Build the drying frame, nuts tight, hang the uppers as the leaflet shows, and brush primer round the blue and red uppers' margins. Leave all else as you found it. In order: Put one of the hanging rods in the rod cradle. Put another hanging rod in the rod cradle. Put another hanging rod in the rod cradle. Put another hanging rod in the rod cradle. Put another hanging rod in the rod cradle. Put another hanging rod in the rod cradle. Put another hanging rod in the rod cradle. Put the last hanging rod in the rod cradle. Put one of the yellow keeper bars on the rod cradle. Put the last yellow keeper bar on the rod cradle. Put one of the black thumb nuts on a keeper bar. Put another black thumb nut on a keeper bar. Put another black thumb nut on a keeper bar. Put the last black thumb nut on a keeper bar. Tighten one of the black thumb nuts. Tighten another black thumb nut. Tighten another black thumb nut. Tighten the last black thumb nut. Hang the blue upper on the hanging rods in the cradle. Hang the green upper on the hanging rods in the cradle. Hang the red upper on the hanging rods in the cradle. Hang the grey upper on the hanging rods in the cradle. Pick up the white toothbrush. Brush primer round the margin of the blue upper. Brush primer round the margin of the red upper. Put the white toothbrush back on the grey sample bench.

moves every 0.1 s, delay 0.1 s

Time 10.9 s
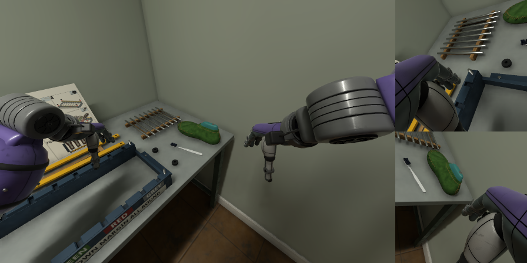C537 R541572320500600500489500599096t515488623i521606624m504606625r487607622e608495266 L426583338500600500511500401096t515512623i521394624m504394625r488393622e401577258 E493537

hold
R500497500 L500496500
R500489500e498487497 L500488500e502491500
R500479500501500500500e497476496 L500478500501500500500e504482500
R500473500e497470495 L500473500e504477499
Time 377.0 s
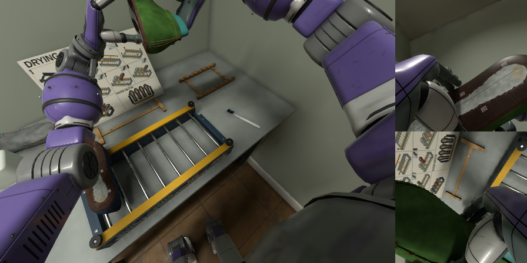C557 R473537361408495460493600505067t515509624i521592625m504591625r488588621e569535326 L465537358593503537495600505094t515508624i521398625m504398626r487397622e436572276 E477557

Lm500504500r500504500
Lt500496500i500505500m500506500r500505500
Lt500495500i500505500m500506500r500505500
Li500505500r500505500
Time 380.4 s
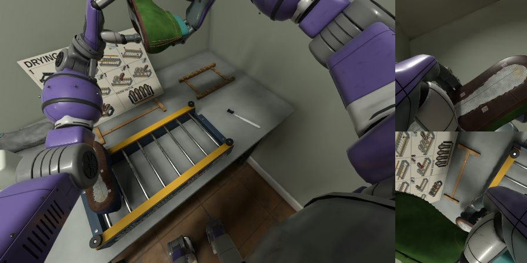C557 R482538365409495460492600505093t515493625i521601625m504601625r487601621e572535325 L465537358593503537495600505073t515499625i521412626m504410625r487408621e436571276 E477557

R522509510512491502500
R509511504515489503500 L498502496499500502500
R502511500515489503500 L496508489496499507500e486512486
R500511500515489503500 L494514482493498511500
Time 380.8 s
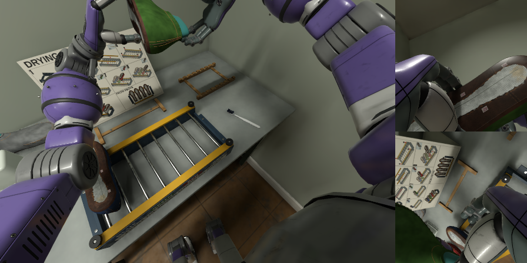C557 R493542369414499449488597519093t515493625i521601625m504601625r487601621e574536324 L465538358593505537493600504073t515499625i521412626m504410625r487408621e435572275 E477557

R499510499515489504500 L494517478491498513500
R500510499516489503500 L494517477490498514500e473513472
R501511499516489503500 L493518477490498514500e470509471
R500511499515489503500e498500501 L493518477490498514500e472505473
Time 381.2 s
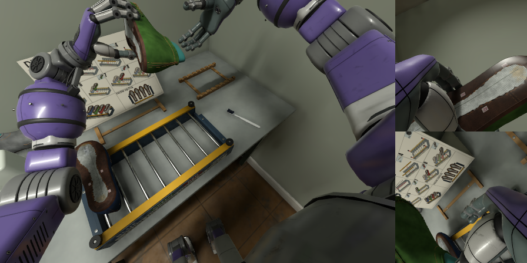C557 R493547368423509436478590538093t515493625i521601625m504601625r487601621e572538325 L463546350588528538474596491073t515499625i521412626m504410625r487408621e425579264 E477557

R499511499514489503500 L493518477490498514500e475502474
R500509499515490503500 L493518477491498514500
R500511499515490503500 L493519477490498515500
R500511499515489503500 L494519477490498515500
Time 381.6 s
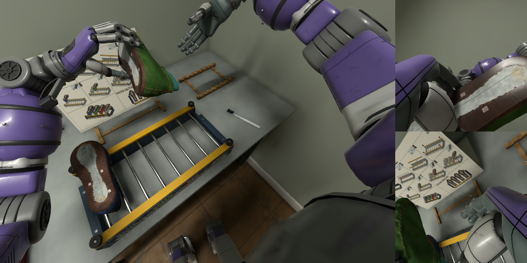C557 R494552368434521428467578553093t515493625i521601625m504601625r487601621e571538325 L459555340578551535454586476073t515499625i521412626m504410625r487408621e414580253 E477557

R500510499515489503500 L494518478491497514500
R500510499516489503500 L494519478490497514500t500455493
R500509498515489504500 L494517478490498514500
R500510498515489503500 L494518478490498515500
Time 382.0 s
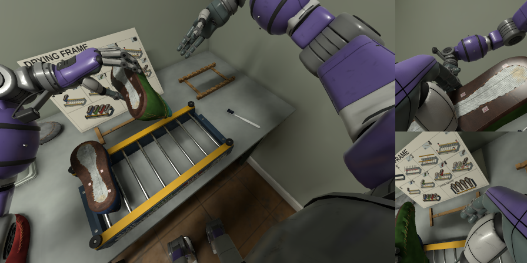C557 R494557367445535424454563563093t515493625i521601625m504601625r487601621e570540325 L456565330563572529438569462073t515499625i521412626m504410625r487408621e405578243 E477557

R501511498515489503500 L494519478490498515500
R500510498515489503500 L494519478490498515500
R500510498515489503500 L494519478490498515500
R500510498515489504500 L494518478490498514500
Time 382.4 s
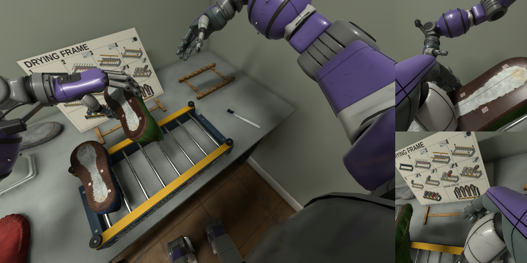C557 R495562367456550426441546566093t515493625i521601625m504601625r487601621e570543325 L453575320544588519426547451073t514499624i521412626m504410625r487408621e398573236 E477557

R501511498515489503500 L495519478490498515500
R501511498516489503500 L495520478490497515500
R501510497516489503500 L495520478490497515500
R501510497515489503500 L495518480490498514500
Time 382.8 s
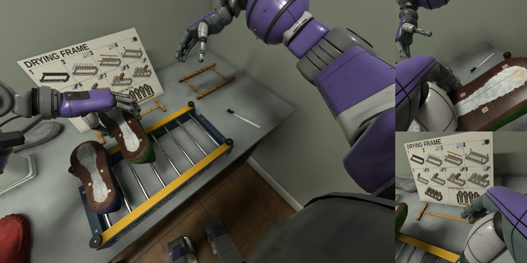C557 R495567366465564432428528564093t515493625i521601625m504601625r487601621e571545324 L450584310522597506421522443073t514499625i521412626m504410625r487408621e393569232 E477557

R500510497515489504500 L496515483492498512500
R500511497515489504500e507503497 L497510488494499508500
R501511497515489503500 L498504494497500504500
R501510497515490503500
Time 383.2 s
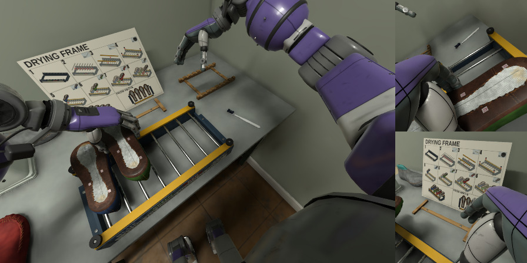C557 R495573365472577443417510555093t515493625i521601625m504601625r487601621e573547322 L448592303505600495420501440073t514499625i521412626m504410626r487408621e392567231 E477557

R501510497515490503500
R501511497515489503500
R501511497515489503500
R501512497515489503500
